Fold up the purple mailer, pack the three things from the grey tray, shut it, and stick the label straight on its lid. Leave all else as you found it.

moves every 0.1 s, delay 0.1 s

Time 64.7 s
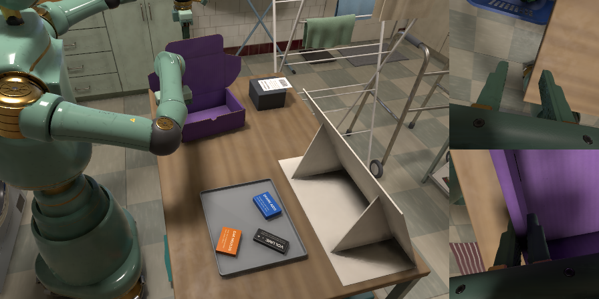C543 R461670468500600500594500533009e464623397 L464640565500600501526501403038e393598574

R496499526500529500500
R498499526500529500500
R502499526501529499500e496496524
R505499526501528499500
R509499525500528499500
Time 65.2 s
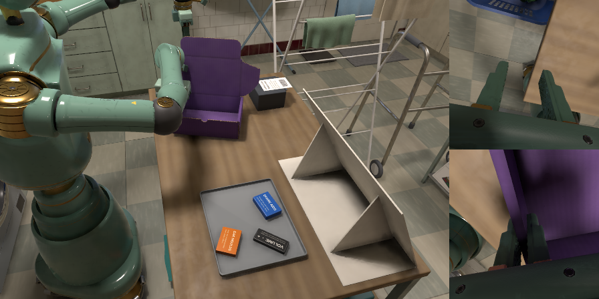C543 R460670482499600500598500480009e463618410 L464640565500600500526500403038e393598574

R512499524500528499500
R514499523501529499500
R516499522501529499500
R519499521501528499500
R521499520500528499500
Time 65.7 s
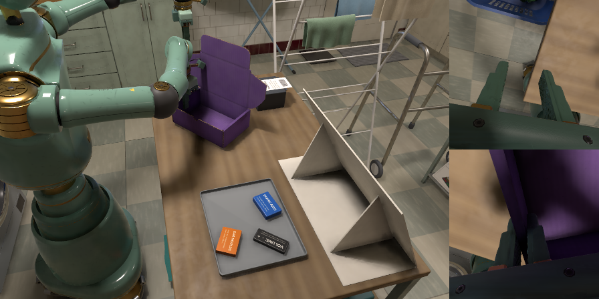C543 R467670495499600500574500433009e460615423 L464640565500600500526501403038e393598574

R524500517500529499500
R525500514500527499500
R519504509500520499500
R511508505500511499500
R504507502
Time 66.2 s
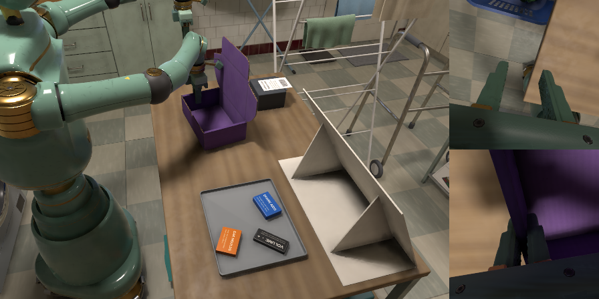C543 R478671503499600500535500406009e454612435 L464640565500600500526500403038e393598574

R501502500500501499500
hold
hold
R500501499500500500519
hold
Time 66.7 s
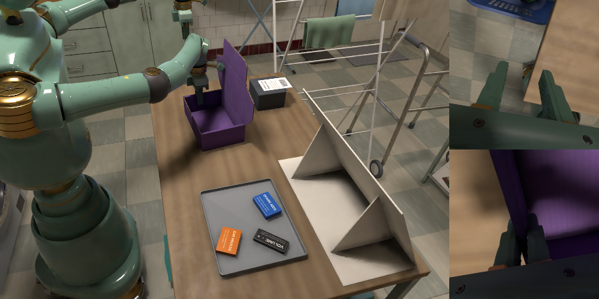C543 R479673503500600500532500405009e453613436 L464640565500600500526500403038e393598574

hold
hold
R499496500
R500481501
R501465500500499500500
